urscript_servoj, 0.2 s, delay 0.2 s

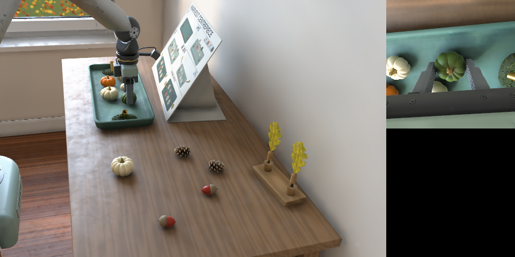R joints 33 41 -24 94 21 49 26, 402 -425 32, 0 0 -100, -100 3 0, 49. Torso joints 391. Camera -767 -252 635, 81 -28 -52, -29 -96 6
servoj([0.5737, 0.7207, -0.4152, 1.6375, 0.3640, 0.8601, 0.4619])
rq_move(141)
set_torso([0.391])

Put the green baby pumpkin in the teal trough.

servoj([0.5764, 0.7259, -0.4132, 1.6403, 0.3655, 0.8537, 0.4592])
rq_move(118)
